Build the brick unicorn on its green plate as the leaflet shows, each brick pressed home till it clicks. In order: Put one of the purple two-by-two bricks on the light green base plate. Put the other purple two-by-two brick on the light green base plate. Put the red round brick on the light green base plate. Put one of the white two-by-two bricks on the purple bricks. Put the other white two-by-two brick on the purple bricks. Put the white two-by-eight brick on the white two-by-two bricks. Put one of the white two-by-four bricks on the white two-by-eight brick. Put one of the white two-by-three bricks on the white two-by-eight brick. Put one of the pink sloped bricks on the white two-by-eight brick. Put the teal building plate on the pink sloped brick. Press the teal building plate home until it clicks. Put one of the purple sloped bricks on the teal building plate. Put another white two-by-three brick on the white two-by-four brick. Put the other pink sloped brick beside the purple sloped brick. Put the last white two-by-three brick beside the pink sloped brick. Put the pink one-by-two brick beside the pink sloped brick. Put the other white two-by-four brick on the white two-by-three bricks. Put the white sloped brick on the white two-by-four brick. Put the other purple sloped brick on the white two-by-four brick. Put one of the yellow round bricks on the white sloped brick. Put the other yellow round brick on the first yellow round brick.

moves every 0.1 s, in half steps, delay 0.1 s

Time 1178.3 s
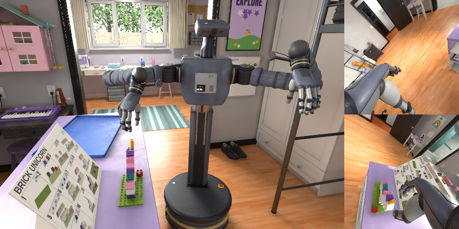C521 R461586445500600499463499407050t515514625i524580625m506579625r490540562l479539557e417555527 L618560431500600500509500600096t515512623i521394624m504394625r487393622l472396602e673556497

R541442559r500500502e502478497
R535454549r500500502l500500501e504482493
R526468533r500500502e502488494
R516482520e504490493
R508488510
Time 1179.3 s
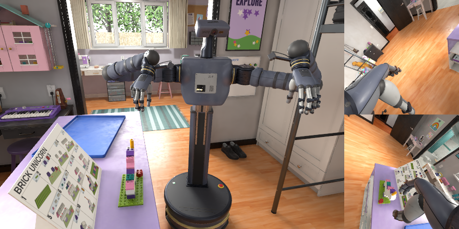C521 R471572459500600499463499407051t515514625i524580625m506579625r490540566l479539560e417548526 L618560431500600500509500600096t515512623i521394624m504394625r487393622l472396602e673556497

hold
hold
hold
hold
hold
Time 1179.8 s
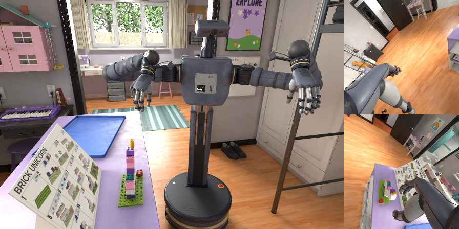C521 R471572459500600499463499407051t515514625i524580625m506579625r490540566l479539560e417548526 L618560431500600500509500600096t515512623i521394624m504394625r487393622l472396602e673556497

done
